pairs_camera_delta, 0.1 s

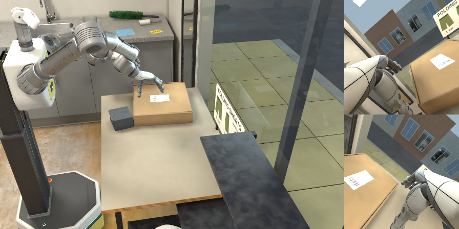R -118 -123 1766, 13 80 59, 95 -27 16, 104, tips 9 -10 133, 25 113 135, 7 112 136, -12 113 132. L -266 -283 2078, 38 72 58, -90 43 7, 104, tips 9 10 133, 25 -112 135, 7 -113 135, -11 -113 132. Base. Camera 1139, 0 -82 -57

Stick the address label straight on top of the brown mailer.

R: position x=+1 y=+10 z=-24 rotation rx=+0.3 ry=+0.9 rz=+0.0 thumb thumb_x=-1 thumb_y=+0 thumb_z=+0 index index_x=+0 index_y=+0 index_z=+0 middle middle_x=+0 middle_y=+0 middle_z=+0 ring ring_x=+0 ring_y=+0 ring_z=+0 | L: position x=-1 y=-16 z=+9 rotation rx=-0.1 ry=-1.9 rz=+0.9 thumb thumb_x=+0 thumb_y=+0 thumb_z=+0 index index_x=+0 index_y=+0 index_z=+0 middle middle_x=+0 middle_y=+0 middle_z=+0 ring ring_x=+0 ring_y=+0 ring_z=+0 | base forward=+0 left=+0 turn_left=+0.0
